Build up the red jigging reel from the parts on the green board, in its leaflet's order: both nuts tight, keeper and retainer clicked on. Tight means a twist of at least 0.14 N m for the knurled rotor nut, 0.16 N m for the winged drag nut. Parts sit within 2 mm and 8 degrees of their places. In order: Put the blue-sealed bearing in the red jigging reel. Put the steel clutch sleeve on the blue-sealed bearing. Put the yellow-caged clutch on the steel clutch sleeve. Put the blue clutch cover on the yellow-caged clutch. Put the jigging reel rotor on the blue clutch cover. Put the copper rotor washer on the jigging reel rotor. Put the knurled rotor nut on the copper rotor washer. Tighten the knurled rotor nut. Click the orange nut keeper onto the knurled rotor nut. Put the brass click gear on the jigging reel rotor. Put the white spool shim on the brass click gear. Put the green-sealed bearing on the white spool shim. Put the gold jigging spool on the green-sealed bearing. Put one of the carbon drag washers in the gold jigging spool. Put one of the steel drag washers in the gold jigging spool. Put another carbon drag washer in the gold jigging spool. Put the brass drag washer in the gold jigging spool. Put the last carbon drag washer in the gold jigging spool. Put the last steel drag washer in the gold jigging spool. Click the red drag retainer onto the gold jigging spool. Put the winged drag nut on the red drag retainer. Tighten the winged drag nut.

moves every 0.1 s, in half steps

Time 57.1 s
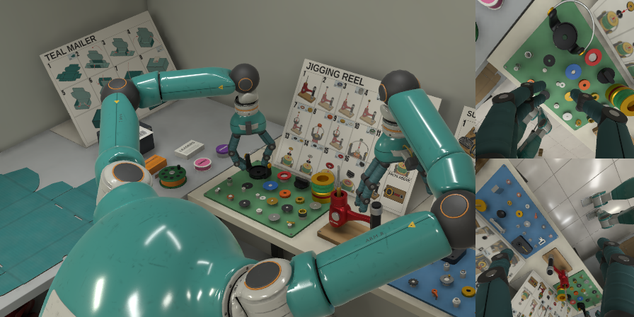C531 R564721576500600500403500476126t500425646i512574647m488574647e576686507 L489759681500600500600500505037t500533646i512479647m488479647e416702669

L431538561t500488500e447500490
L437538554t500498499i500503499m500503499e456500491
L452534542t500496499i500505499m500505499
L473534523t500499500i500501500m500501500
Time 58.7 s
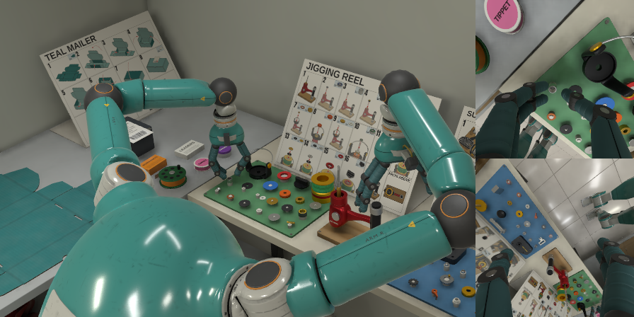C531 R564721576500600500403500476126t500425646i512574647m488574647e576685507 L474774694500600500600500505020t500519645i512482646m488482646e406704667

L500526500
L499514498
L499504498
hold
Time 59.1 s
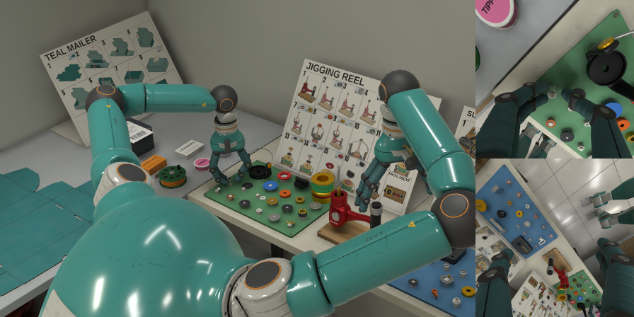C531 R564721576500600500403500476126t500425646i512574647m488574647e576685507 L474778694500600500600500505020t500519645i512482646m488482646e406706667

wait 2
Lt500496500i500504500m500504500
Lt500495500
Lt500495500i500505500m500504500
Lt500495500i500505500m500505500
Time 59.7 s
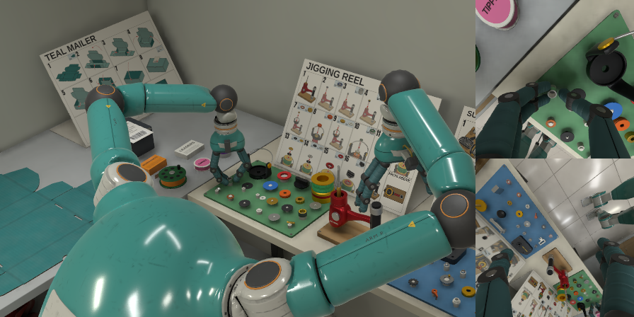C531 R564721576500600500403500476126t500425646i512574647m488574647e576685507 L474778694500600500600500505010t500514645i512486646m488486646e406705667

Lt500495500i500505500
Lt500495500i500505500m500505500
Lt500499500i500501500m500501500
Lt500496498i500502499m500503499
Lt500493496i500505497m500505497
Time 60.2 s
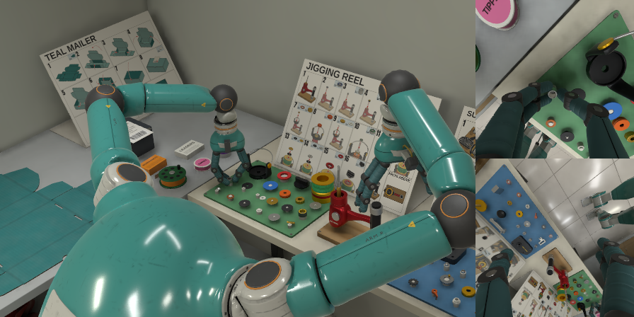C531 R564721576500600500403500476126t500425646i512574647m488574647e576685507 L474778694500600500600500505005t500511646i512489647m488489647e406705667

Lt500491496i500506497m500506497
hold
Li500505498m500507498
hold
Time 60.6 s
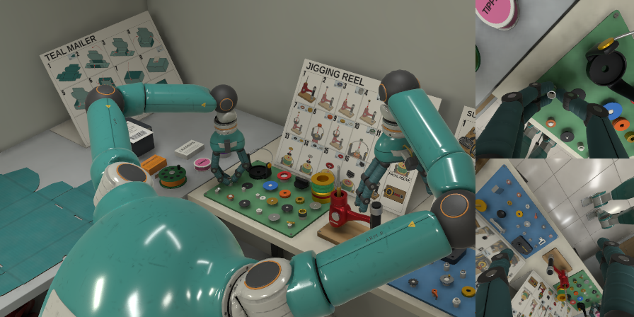C531 R564721576500600500403500476126t500425646i512574647m488574647e576685507 L474778694500600500600500505003t500510645i512490646m488489646e406705667

hold
L500492500
L502482499
L512472491
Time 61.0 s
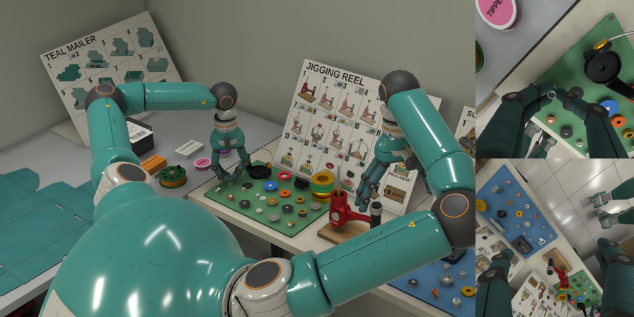C531 R564721576500600500403500476126t500425646i512574647m488574647e576685507 L475776694500600500600500505003t500510645i512490646m488489647e406705667

L524466478
L543462462
L557456448
L566454438
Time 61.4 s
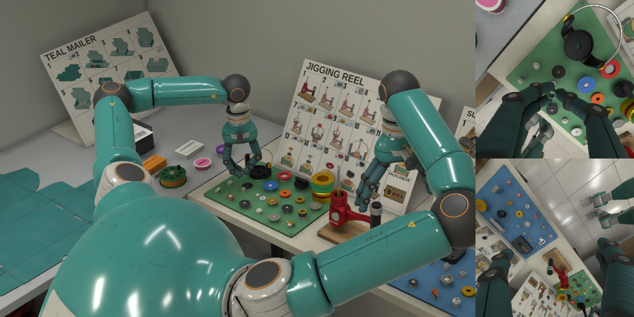C531 R564721576500600500403500476126t500425646i512574647m488574647e576685507 L485766684500600500600500505002t500509645i512492645m488489647e411704668

L569452435t500495498i500502500m500507497e556490506
L570450437
L572450436t500496498i500501500m500506497
L570452437
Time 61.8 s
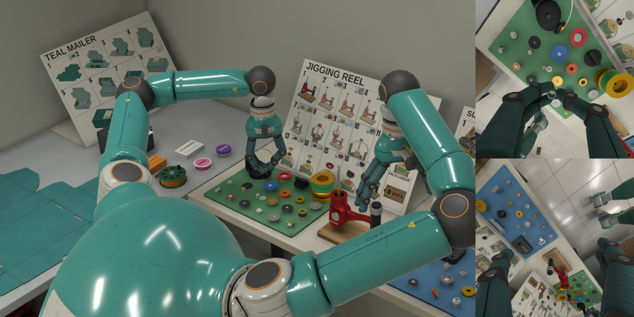C531 R564721576500600500403500476126t500425646i512574647m488574647e576686507 L501755670500600500600500505003t500510645i512491646m488489646e425702669

L570450437
L572450436m500505498
L572452436e582480483
L572450436e579476478
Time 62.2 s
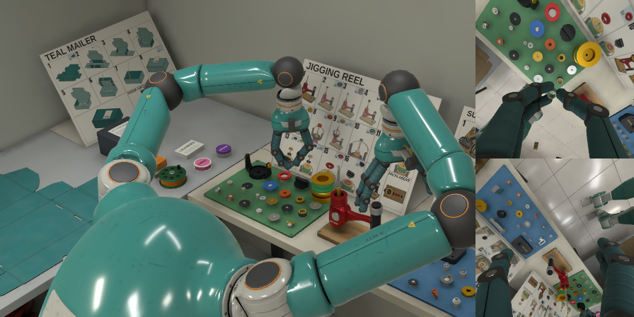C531 R564721576500600500403500476126t500425646i512574647m488574647e576686507 L517744656500600500600500505003t500510645i512491646m488489646e442699667

L570450437e579472472
L569450435e579478467
L570452437e581476460
L565456441
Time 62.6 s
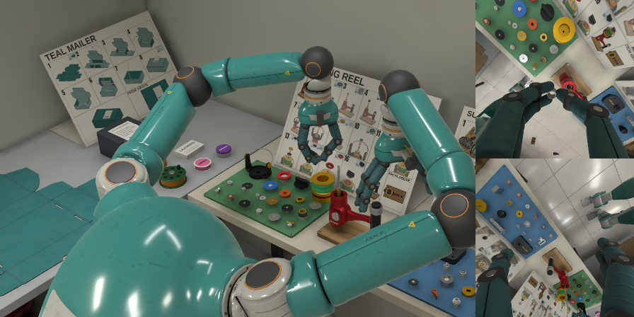C531 R564721576500600500403500476126t500425646i512574647m488574647e576685507 L530734644500600500600500505003t500510645i512491646m488489646e460694660

L559462447
L541484463
L524508478
L512512491
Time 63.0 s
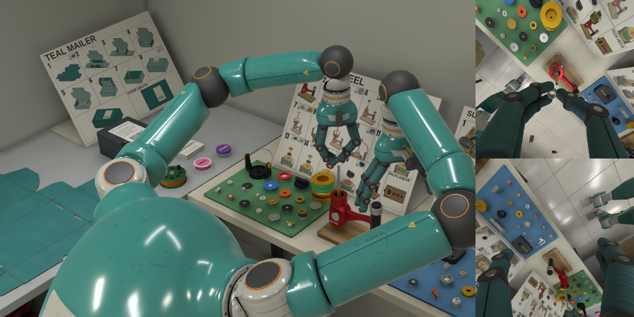C531 R564721576500600500403500476126t500425646i512574647m488574647e576686507 L540731635499600500600501505003t500510645i512491646m488489646e471692653

hold
hold
hold
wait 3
L505514507
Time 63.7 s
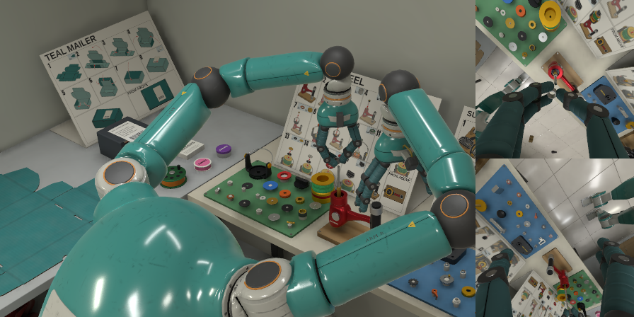C531 R564721576500600500403500476126t500425646i512574647m488574647e576686507 L541731635500600500600500505003t500510645i512491646m488489646e471692653

L510530513
L507546512
L501556504
L500556500
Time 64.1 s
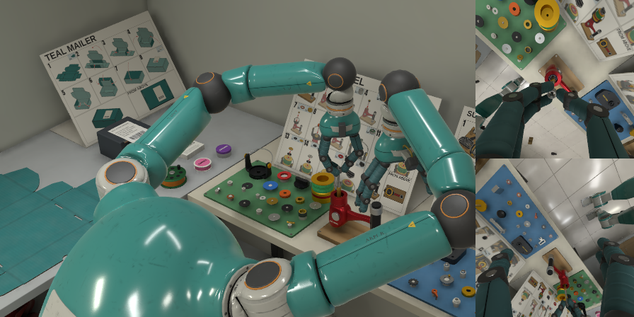C531 R564721576500600500403500476126t500425646i512574647m488574647e576686507 L542740637500600500600500505003t500510645i512491646m488489646e471697654

L500550500
L500536500
L500524500
L500518500
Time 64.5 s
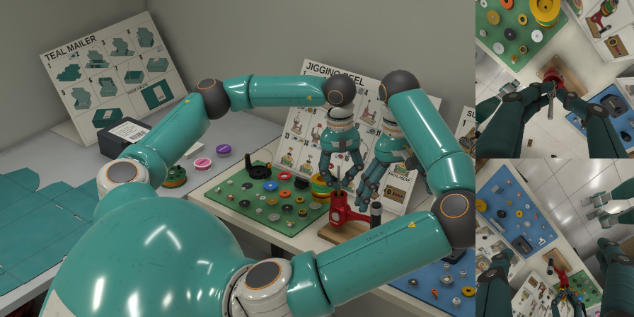C531 R564721576500600500403500476126t500425646i512574647m488574647e576686507 L542749637500600500600500505003t500510645i512491646m488489646e471701656

L500518500
L500518500
L500518500
hold
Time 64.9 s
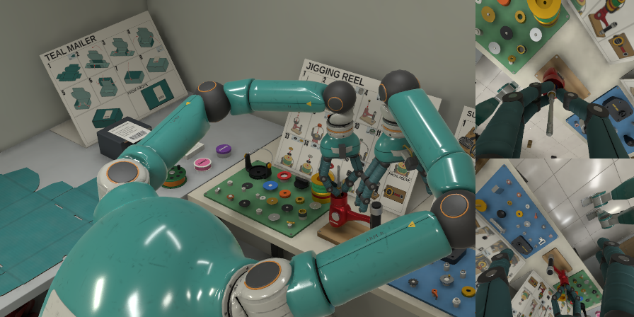C531 R564721576500600500403500476126t500425646i512574647m488574647e576686507 L542753637500600500600500505003t500510645i512491646m488489646e471703656

hold
hold
hold
Lt500497499m500504498
Lt500499500i500501500m500502500
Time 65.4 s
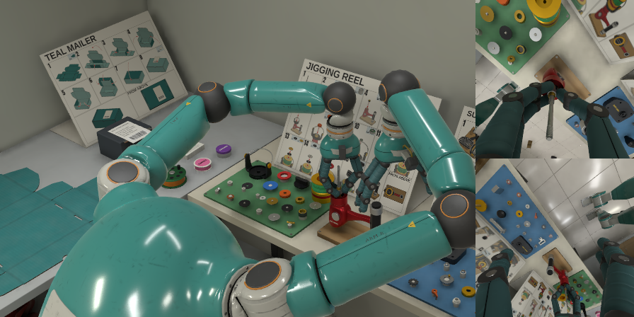C531 R564721576500600500403500476126t500425646i512574647m488574647e576686507 L542753637500600500600500505003t500510645i512491646m488489646e471703656

Lt500501500i500499500m500499500
Lt500502500i500498500m500498500
Lt500503500i500496500m500497500
Lt500504500i500495500m500496500
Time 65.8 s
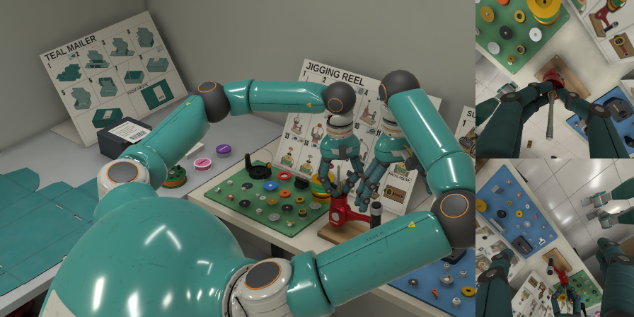C531 R564721576500600500403500476126t500425646i512574647m488574647e576686507 L542753637500600500600500505009t500513645i512488646m488486647e471703656

Lt500505500i500493500m500494500
Lt500505500i500495500m500496500
Lm500499500
hold
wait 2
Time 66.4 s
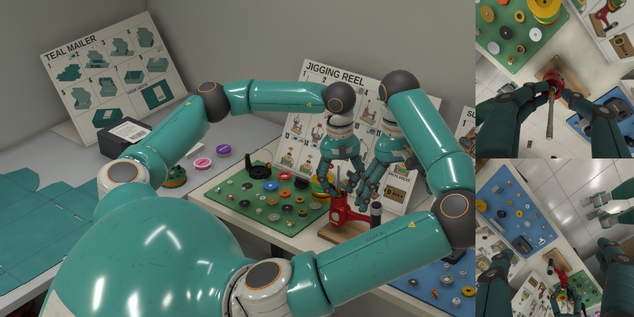C531 R564721576500600500403500476126t500425646i512574647m488574647e576686507 L542753637500600500600500505019t500519645i512482646m488483647e471703656

L500480500t500505500i500495500m500495500
L500458500
L502434499
L499418503500502500500
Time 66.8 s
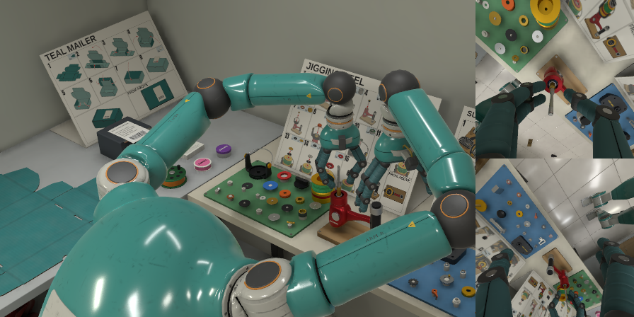C531 R564721576500600500403500476126t500425646i512574647m488574647e576686507 L542745637500600500600500505028t500523645i512478646m488478647e471699655

L488418509502506499500
L473436519500510500500
L452484536500514500500
L437534548500518500500
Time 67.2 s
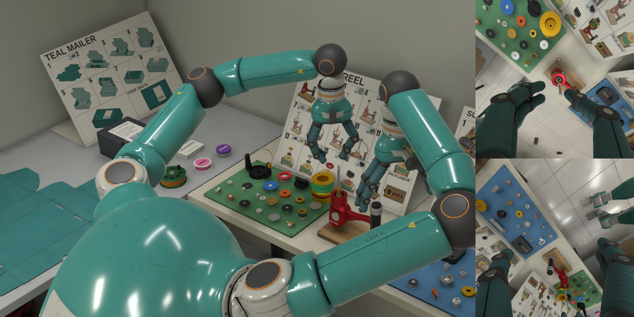C531 R564721576500600500403500476126t500425646i512574647m488574647e576686507 L536732641500600500600500497029t500523645i512477646m488478647e466694657

L435566549500520500500
L441578542500520500500e431532537
L456588530500520500500e446532527
L467594521498518501500
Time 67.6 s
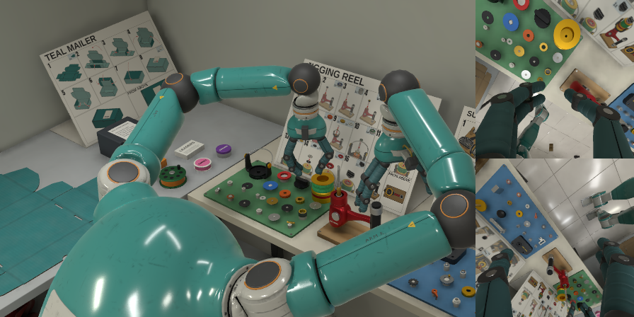C531 R564721576500600500403500476126t500425646i512574647m488574647e576686507 L523749650501600501598499482029t500523645i512477646m488478647e451701665

L480592514499518503500
L490586508500520500500
L497568503500520500500
L500544500500518500500
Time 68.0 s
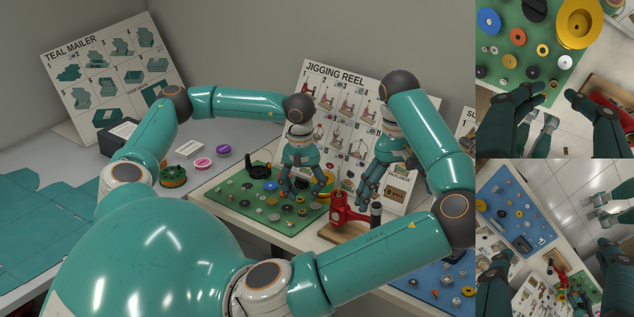C531 R564721576500600500403500476126t500425646i512574647m488574647e576686507 L520766652500600500595500470029t500523645i512477646m488478647e448709668

L500522500
L500508500500504500500
hold
hold
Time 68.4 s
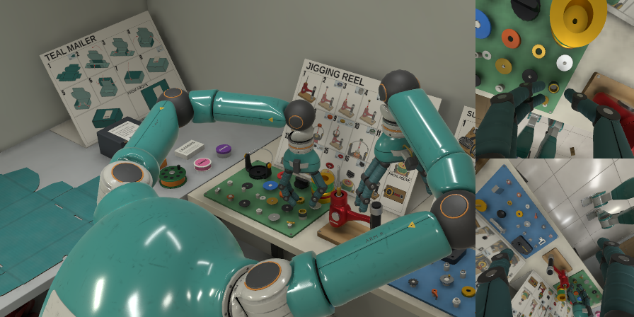C531 R564721576500600500403500476126t500425646i512574647m488574647e576686507 L520770652500600500593500463029t500523645i512477646m488478647e448711668

hold
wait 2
L500516496
L500532494
L500534494
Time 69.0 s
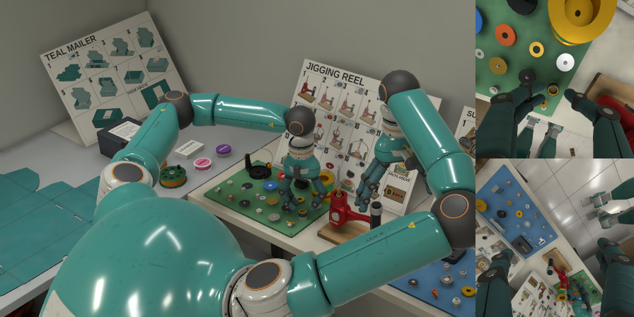C531 R564721576500600500403500476126t500425646i512574647m488574647e576686507 L520775652500600500593500463029t500523645i512477646m488478647e448713668

L501526497
L499514498
hold
hold
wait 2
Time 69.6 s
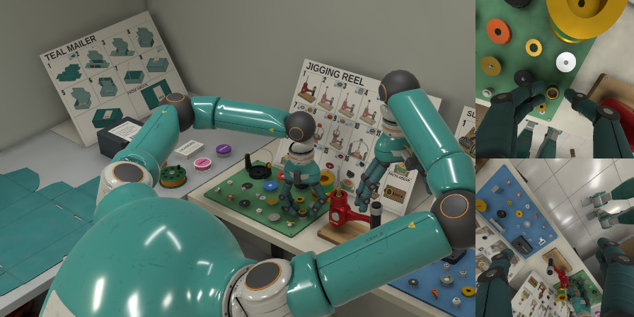C531 R564721576500600500403500476126t500425646i512574647m488574647e576686507 L520777651500600500593500463029t500523645i512477646m488478647e448714668

Lt500496500i500504500m500504500
Lt500495500m500505500
Lt500495500i500504500m500505500
Lt500495500i500504500m500505500
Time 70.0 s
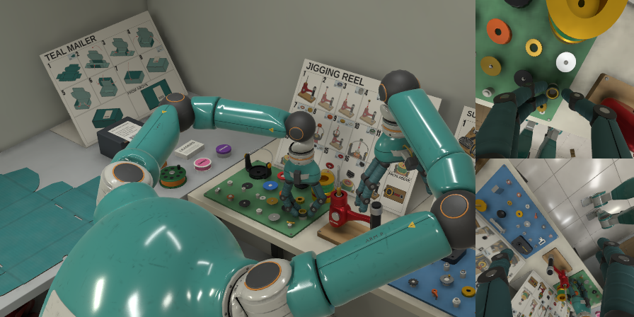C531 R564721576500600500403500476126t500425646i512574647m488574647e576686507 L520777651500600500593500463019t500518645i512481646m488482647e448714668

Lt500495500i500504500m500505500
Lt500495500i500504500m500505500
Lt500499500i500501500m500501500
Lt500496498i500503499m500504498
Lt500492496i500506498m500507497
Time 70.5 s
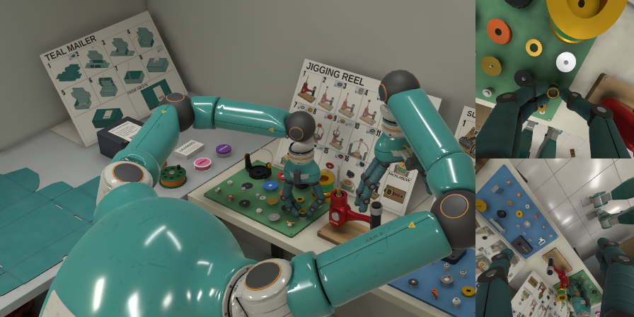C531 R564721576500600500403500476126t500425646i512574647m488574647e576686507 L520777651500600500593500463015t500516646i512483647m488485647e448714668

Lt500489495i500508497m500509496
Lt500490496m500508497
Li500508497m500508497
hold
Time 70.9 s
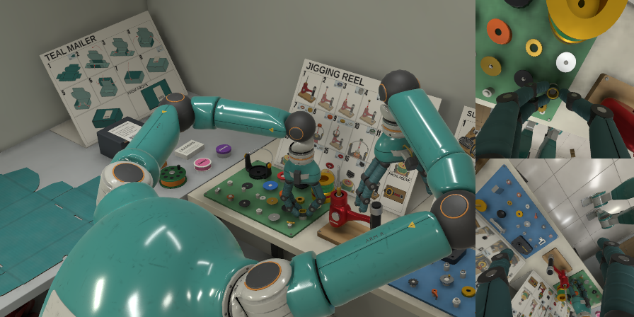C531 R564721576500600500403500476126t500425646i512574647m488574647e576686507 L520777651500600500593500463013t500514645i512484646m488485646e448714668

hold
L500492500
L500482500500498500500
L501468502502492499500
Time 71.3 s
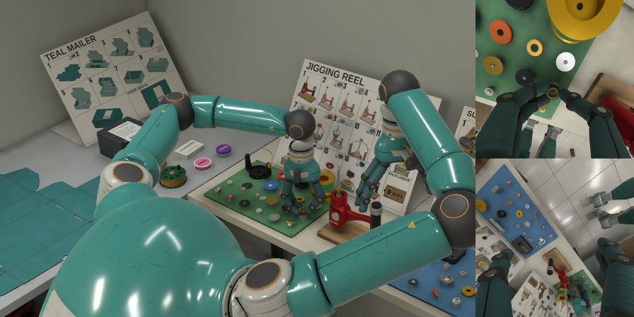C531 R564721576500600500403500476126t500425646i512574647m488574647e576686507 L520775651500600500593500464012t500515645i512484646m488485646e448713668

L501454502500486500500
L500434500500484500500
L500414500500484500500e500458496
L505404496500484500500e508450493
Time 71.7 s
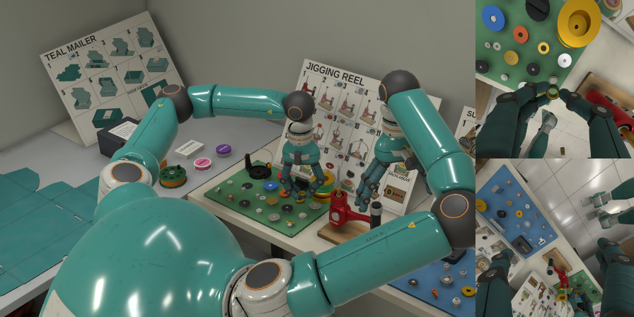C531 R564721577500600500403500476126t500425646i512574647m488574647e576686507 L520764651500600500596500473012t500515645i512484646m488485646e448707667

L513400490500484500500
L526402479500486500500
L538408470500486500500
L549422460501484502500
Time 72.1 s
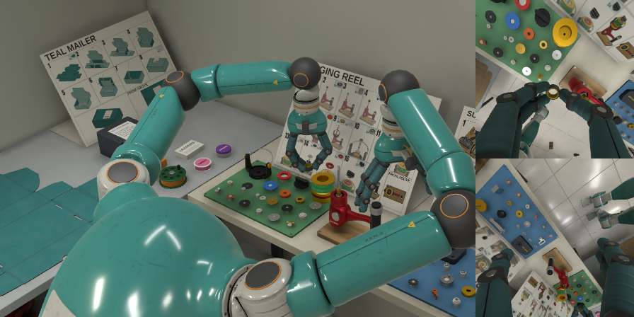C531 R564721576500600500403500476126t500425646i512574647m488574647e576686507 L526740647501600500599499486012t500514645i512484646m488485646e454697663

L560434451501484502500
L563452448500484500500e570468454
L558468452500484500500e557462452
L539494468500486500500e533474468
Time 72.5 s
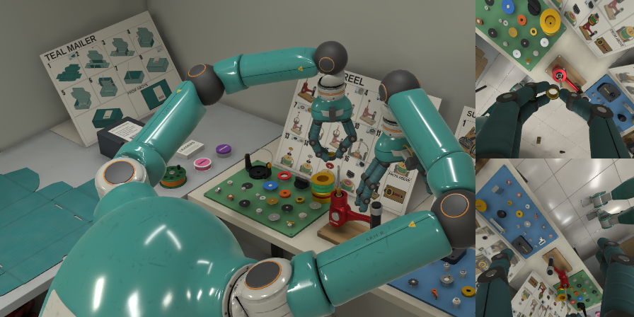C531 R564721576500600500403500476126t500425646i512574647m488574647e576685507 L539729636499600500600501498012t500514645i512484646m488485646e469689653

L521516483501486497500
L507516495
L501506497
hold
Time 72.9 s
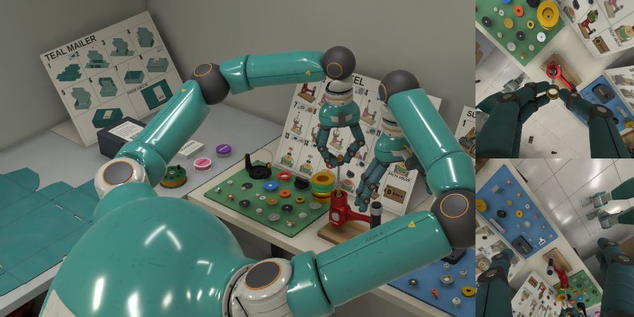C531 R564721577500600500403500476126t500425646i512574647m488574647e576686507 L542731634500600500600500504012t500514645i512484646m488485646e471689652

L500500500
hold
hold
hold
L499516509
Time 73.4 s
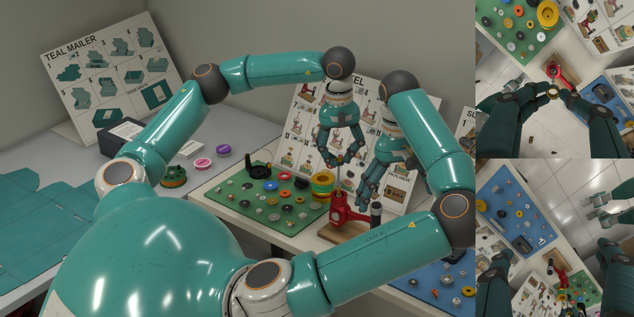C531 R564721576500600500403500476126t500425646i512574647m488574647e576686507 L542731634501600500600499504012t500514645i512484646m488485646e471689652

L498532518498498501500
L499548513
L500556504500500500500
L500556500
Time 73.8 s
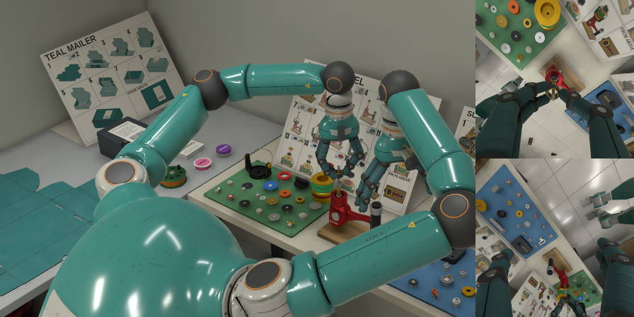C531 R564721576500600500403500476126t500425646i512574647m488574647e576686507 L541742636500600500600500505012t500514645i512484646m488485646e470694654

L500548500
L500536500
L500524500
L500518500
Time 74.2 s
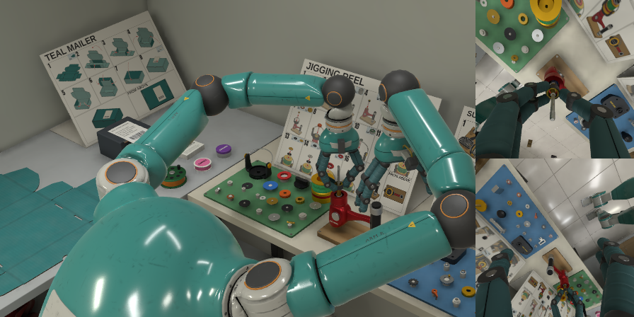C531 R564721576500600500403500476126t500425646i512574647m488574647e576686507 L541749637500600500600500505012t500514645i512484646m488485646e470698656

L500518500
L500518500
L499518498
L499512498
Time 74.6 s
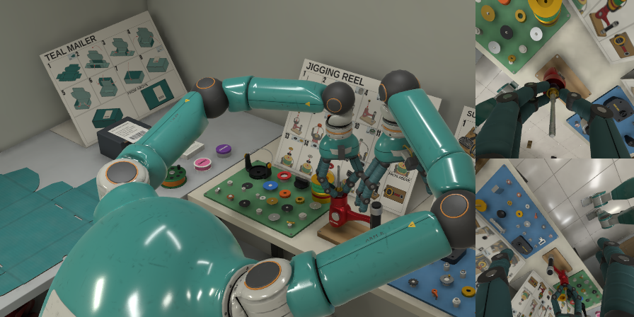C531 R564721576500600500403500476126t500425646i512574647m488574647e576686507 L541753636500600500600500505012t500514645i512484646m488485646e470700656

hold
hold
Lt500493498i500506498m500506498
Lt500498499i500502499m500502499
Lt500501500i500499500m500499500
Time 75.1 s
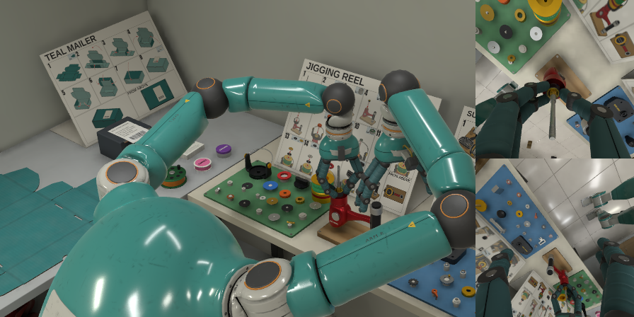C531 R564721576500600500403500476126t500425646i512574647m488574647e576686507 L541753636500600500600500505013t500515645i512484646m488485646e470700656

Lt500502500i500498500m500498500
Li500498500m500498500
hold
hold
